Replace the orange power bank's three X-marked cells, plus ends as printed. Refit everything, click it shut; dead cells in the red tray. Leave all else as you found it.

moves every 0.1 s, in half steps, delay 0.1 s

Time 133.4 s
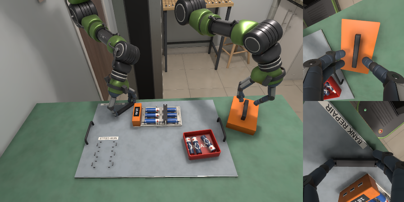C544 R463637383500600500563499578078t500453645i512542647m488554646e421566463 L585619368486599507589515457034t500526645i512475646m488475646e537565449

Rt500513499i500498499m500482500
Rt500509500i500505500m500485500
R500498502t500506500i500510500m500488500
R500484502t500499500m500492500
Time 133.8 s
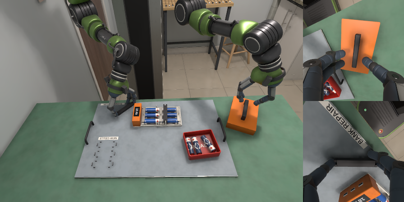C544 R463637383500600500563499578076t500454645i512538646m488555646e421566463 L585619368486599507589515457034t500526645i512475646m488475646e537565449

R502468502500498500500i500505500
R511448496500492500500t500503500i500499500m500489500
R528438490500482500500t500509500i500495500m500486501
R558440476500462500500t500515500i500491500m500483501
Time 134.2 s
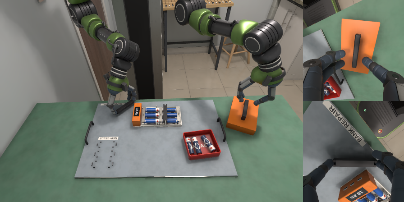C544 R464631382500600500561499579081t500450645i512545646m488553646e421566463 L585619368486599507589515457034t500526645i512475646m488475646e537565449

R587452462498442500500t500518499i500490500m500481500
R612470452498426500500t500515499i500494500m500483500
R621488447498420500500t500510500i500500501m500485500
R614502452500426500500t500506500i500504500m500487500
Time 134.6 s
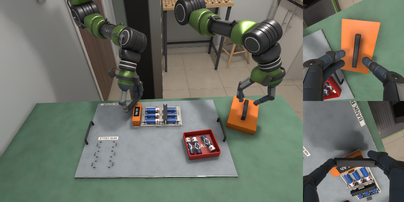C544 R480624375500600500529500596074t500453645i512536646m488555646e428565455 L585619368486599507589515457034t500526645i512475646m488475646e537565449

R595514460498438500500t500504500i500506500m500488501
R565524473498458498500t500503500i500506500m500489501
R534528487498476498500t500503500i500505500m500490501
R513520496500490498500m500491501
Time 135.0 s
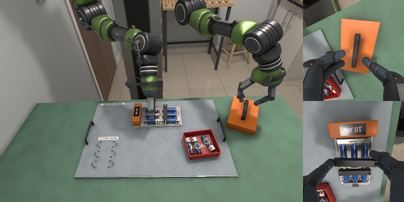C544 R496626368499600500494500600079t500451645i512542647m488554646e435564448 L585619368486599507589515457034t500526645i512475646m488475646e537565449

R502510500500496498500t500507500i500499500m500487500
Rt500511500i500496500m500485500
Rt500515500i500493500m500482500
Rt500514499
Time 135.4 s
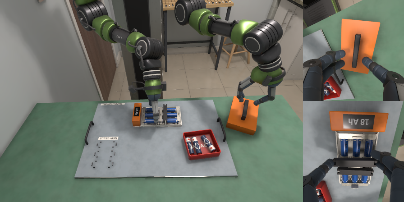C544 R497629368500600500491500600078t500451645i512541647m488553646e435563447 L585619368486599507589515457034t500526645i512475646m488475646e537565449

Rt500510500i500499500m500486501
R497500506t500507500i500503500m500488501
R497502508500502500500t500504500i500505500m500489500
R497504508t500503500i500505500m500490500
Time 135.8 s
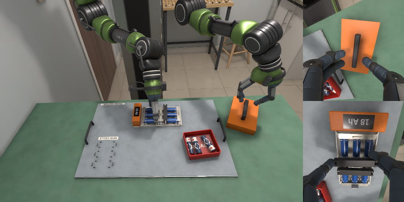C544 R497629368500600500491500600077t500453645i512538647m488554646e435564448 L585619368486599507589515457034t500526645i512475646m488475646e537565449

R497506506i500504500
R497506504t500506500i500501500m500489500
R498506502t500510500i500497500m500486500
R500506502t500513500i500494500m500484501
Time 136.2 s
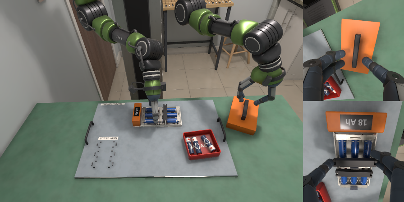C544 R496630369500600500492500600080t500451645i512543647m488553646e435564448 L585619368486599507589515457034t500526645i512475646m488475646e537565449

R500506502
R498508502t500511500i500498500m500486501
R498508502t500507500i500502500m500487500
R498506502t500505500i500504500m500489500
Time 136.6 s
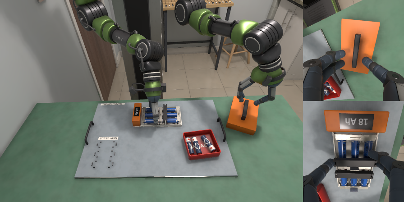C544 R497631369500600500492500600076t500452645i512538647m488554646e435564448 L585619368486599507589515457034t500526645i512475646m488475646e537565449

Rt500502500i500506500m500492500
Ri500505500
Rt500505500i500501500m500489500
Rt500510500i500497500m500486500
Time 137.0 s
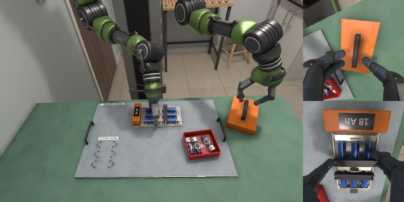C544 R497632369500600500492500600080t500451645i512543647m488553646e435564448 L585619368486599507589515457034t500526645i512475646m488475646e537565449

Rt500509500i500496500m500488501
Rt500503500i500499500m500496500 L500508500
Rt500499500i500503500m500501500 L500520500500502500500
R498490502t500497500i500505500m500502500 L500536500
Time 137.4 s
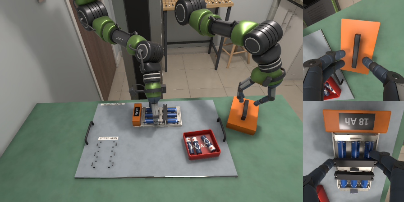C544 R497632369500600500492500600080t500451645i512541647m488554646e435564448 L585621368486599507589515457034t500526645i512475646m488475646e537565449

R497478504t500496500i500506500m500503500 L498546500
R497466504t500495500i500506500m500504500 L496544499
R500462502t500491500i500514500m500507500 L494534501
R498472502t500493500m500504500 L495518503
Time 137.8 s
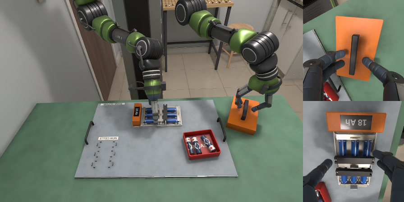C544 R496627369500600500492500600092t500445645i512550647m488559646e435564448 L585628367486599507588516456034t500526645i512475646m488475646e538565448

Rm500500501
Rm500498500
hold
Rm500499500 L498498502
R498498502 Lt500496500i500504500m500504500
R486496502500502500500 Li500505500m500505500
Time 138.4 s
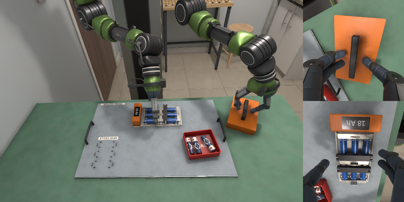C544 R496626369500600500492500600101t500440645i512558647m488558646e435564448 L585630368486599507588515456034t500526645i512475646m488475646e537565448

R467492503500504500500 Lt500496500
R441486505500506500500 Lt500496500i500505500m500505500
R418482506500506500500 Lt500496500i500505500m500505500
R394476508500508500500 Lt500496500i500505500m500505500
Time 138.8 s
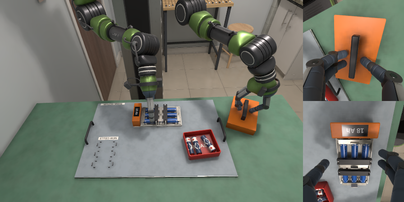C544 R490624369500600500494500600101t500440645i512558647m488558647e430565452 L585630368486599507588516456023t500521645i512481646m488481647e537565448

R377472508498510500500 Lt500496500i500505500m500505500
R379472508498510500500 Lt500496500i500505500m500505500
R394476506500510500500 Lt500496500i500505500m500505500
R420482506500508502500 Lt500496500i500505500m500505500
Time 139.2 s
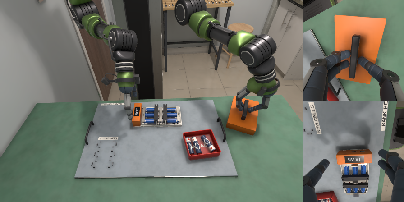C544 R469620370501600500500500600101t500440645i512558647m488558647e422566462 L584629368486599507588515456013t500516645i512487647m488486647e537565448

R445488504 Lt500499500i500501500m500501500
R469492503500502502500 Lt500495498i500504498m500504498
Lt500490495i500508496m500508496
R496498501 Lt500486494i500511495m500511495
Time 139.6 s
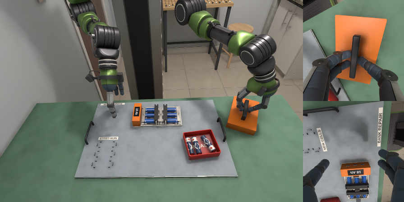C544 R460618371500600500503500600101t500440645i512558647m488558647e420565465 L584629368486599507588515456011t500516645i512488647m488488647e537565448

Lm500510496
hold
L500496502
L500482502
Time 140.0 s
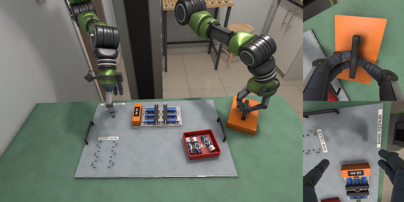C544 R460618371500600500503500600101t500440645i512558647m488558647e420565465 L584630368486599507588515456009t500515645i512488646m488488646e537565448

L496464501500502500500
L484442502500506498500
L467428503498514498500
L433428504498526498500
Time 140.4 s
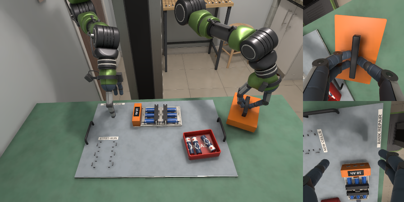C544 R460618370500600500503500600101t500440645i512558647m488558647e420565465 L583623368487599507588515454009t500515645i512488646m488488646e537565449

L400440503498540500500
L370462505500550500500
L356480505500556500500
L348492505500560500500
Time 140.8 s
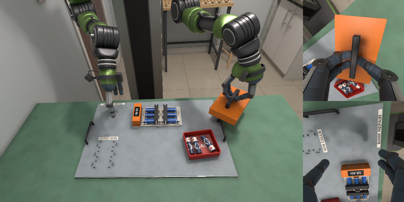C544 R460618371500600500503500600101t500440645i512558647m488558647e420565465 L562613368491599510571513431009t500515645i512488646m488488646e532566458

L346498503500562500500
L346500505500562500500
L346500505500562502500
L346500505502562502500
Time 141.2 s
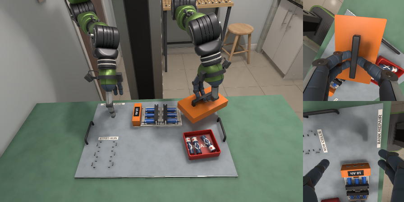C544 R460618371500600500503500600101t500440645i512558647m488558647e420565465 L535613369496599513540513409009t500515645i512488646m488488646e532565463

L348500504502560502500
L360502503504554503500
L380506504504546503500
L413512503503534505500
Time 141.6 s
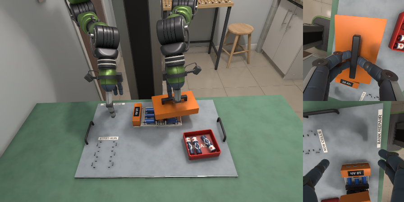C544 R460618370500600500503500600101t500440645i512558647m488558647e420565465 L510613369501599515507515401009t500515645i512489646m488488646e533566461

L445516502501522504500
L474514500
hold
L498502502
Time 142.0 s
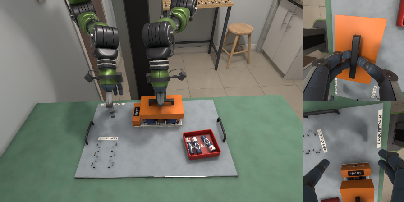C544 R460618370500600500503500600101t500440645i512558647m488558647e420565465 L503616369501599516498516401009t500515645i512489646m488488646e532566459

hold
L500498502
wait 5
L502502502t500481491i500516493m500516493
L502506502496500499500t500476488i500520491m500520491
L502510502t500476487i500520490m500520490
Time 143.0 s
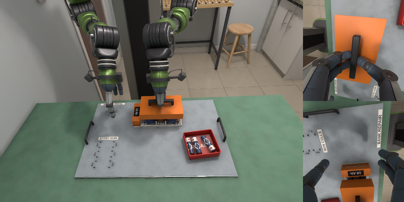C544 R460618370500600500503500600101t500440645i512558647m488558647e420565465 L503616369501599515498515401008t500514644i512489646m488489646e532566459

L499512504
L497512504
L498512502
L498512502
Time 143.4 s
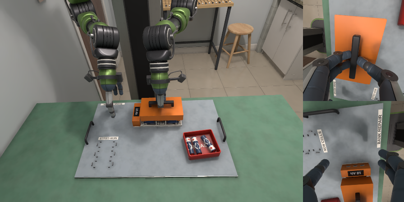C544 R460618371500600500503500600101t500440645i512558647m488558647e420565465 L503619369501599514498514401008t500514644i512489646m488489646e532566460

L498512502
L496512501
L498512502
L498512502
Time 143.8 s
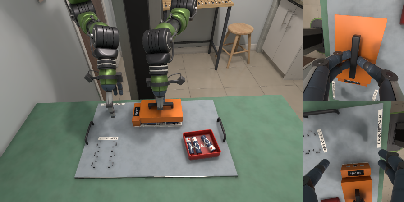C544 R460618370500600500503500600101t500440645i512558647m488558647e420565465 L502621369501599514498514401008t500514644i512489646m488489646e532566460

L500512502
L500510502
L502508502
L502506502
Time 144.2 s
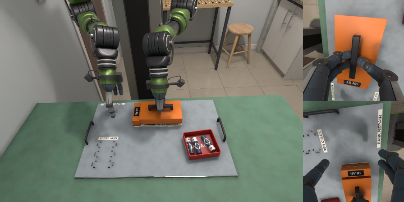C544 R460618370500600500503500600101t500440645i512558647m488558647e420565465 L502624369501599514498514401008t500514644i512489646m488489646e532566460

hold
L500502502
hold
hold
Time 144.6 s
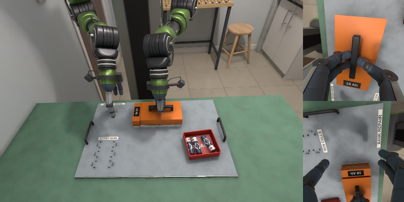C544 R460618371500600500503500600101t500440645i512558647m488558647e420565465 L503624369501599514498514401008t500514644i512489646m488489646e532566460

hold
Lt500473485i500523488m500523488
L500500502502500500500t500470482i500526486m500526486
L500504502
L500506502
L500508502t500470482
L500510502
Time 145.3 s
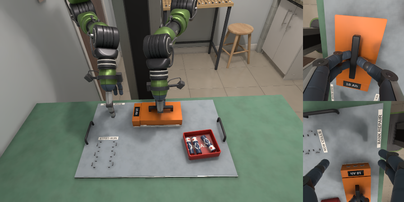C544 R460618370500600500503500600101t500440645i512558647m488558647e420565465 L502625369501599515498515401007t500513644i512489646m488489646e532566460

L500514502
L500518502
L500522502
L500524502
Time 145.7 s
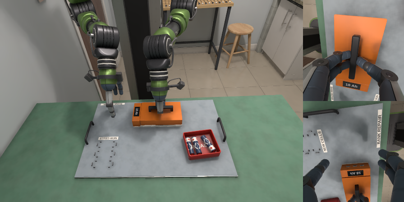C544 R460617371500600500503500600101t500440645i512558647m488558647e420565464 L502625369501599515498515401007t500513643i512489646m488488646e532565459

hold
hold
hold
L501510504t500484492i500514494m500514494
L501502504t500501500i500501500m500501500
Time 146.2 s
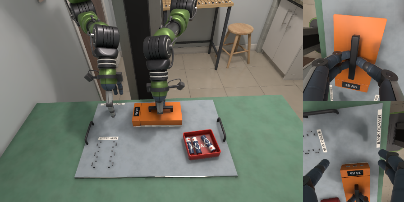C544 R460618371500600500503500600101t500440645i512558647m488558647e420565464 L502626369501599515498515401007t500512643i512488646m488488646e532566459

L501500504t500501500i500499500m500499500
L499498504t500502500i500498500m500498500
L499496504t500503500i500497500m500497500
L499492504t500509501i500490500m500490500
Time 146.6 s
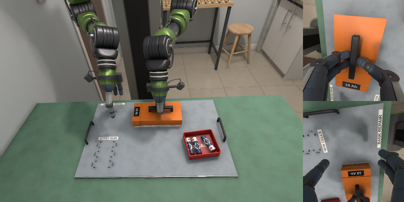C544 R460618370500600500503500600101t500440645i512558647m488558647e420566465 L502626369501599515498515401013t500515643i512485646m488485646e532566459

L499478504t500521501i500482500m500482500
L503460505t500522502i500479501m500479501
L517438507500494500500t500515501
L536424514500484500500
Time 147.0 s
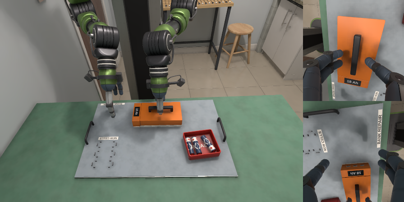C544 R460618371500600500503500600101t500440645i512558647m488558647e420566465 L503619370501599515499515401054t500537645i512465647m488465647e532566460

L563426522500472500500
L583440529500464500500
L581458528500466500500
L561472523500474500500
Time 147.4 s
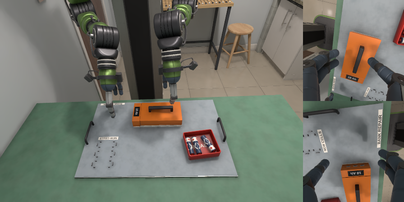C544 R460618371500600500503500600101t500440645i512558647m488558647e420565465 L516608374497599515517515403059t500538645i512463647m488462647e534565466

L534486513
L513494506
hold
L500498502500500498500
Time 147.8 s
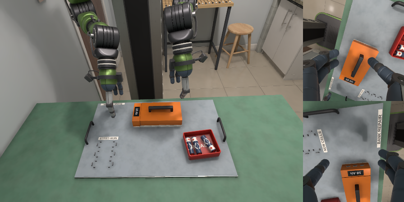C544 R460618370500600500503500600101t500440645i512558647m488558647e420565464 L520606375496599514523515404059t500538645i512463647m488462647e534565467

hold
hold
L500500502
hold
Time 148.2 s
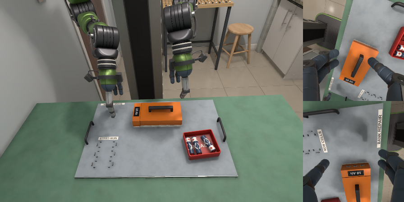C544 R460618371500600500503500600101t500440645i512558647m488558647e420565465 L520606375497599515523515404059t500538645i512463647m488462647e534565467

hold
hold
hold
hold
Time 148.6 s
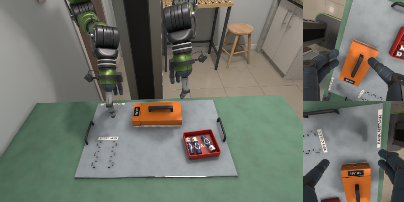C544 R460618370500600500503500600101t500440645i512558647m488558647e420565465 L520606375497599515523515404059t500538645i512463647m488462647e534565467

hold
hold
hold
hold
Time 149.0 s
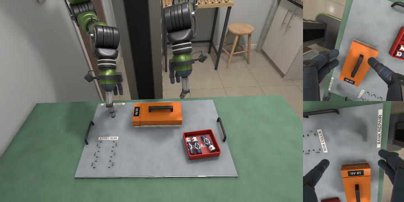C544 R460618371500600500503500600101t500440645i512558647m488558647e420565465 L520606375497599515523515404059t500538645i512463647m488462647e534565467

done
